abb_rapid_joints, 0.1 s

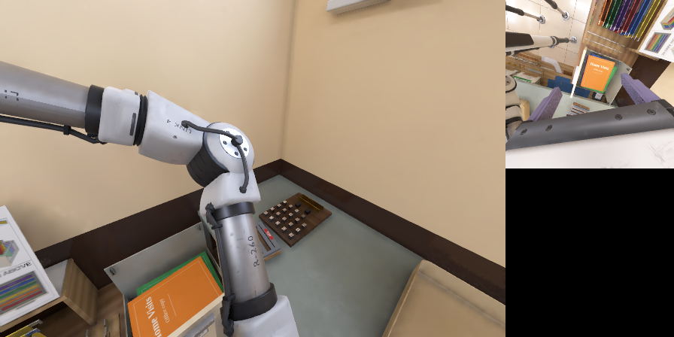R joints -30 124 -57 95 -50 114 -36, 232 380 1245, 0 0 -100, 0 100 0, 110. Torso joints 606. Base. Camera 256 32 1424, 82 30 -49, 35 -94 0
MoveAbsJ [-30.3,123.6,-57.0,94.8,-49.8,113.9,-35.8], vmax, fine, tool0;
g_MoveTo 110.0;
Set_torso [606.4];
Set_base [0.0,0.0,0.0];

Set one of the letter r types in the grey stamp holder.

MoveAbsJ [-29.2,123.2,-56.6,95.7,-49.8,113.8,-35.5], vmax, fine, tool0;
Set_base [-0.1,0.0,0.0];
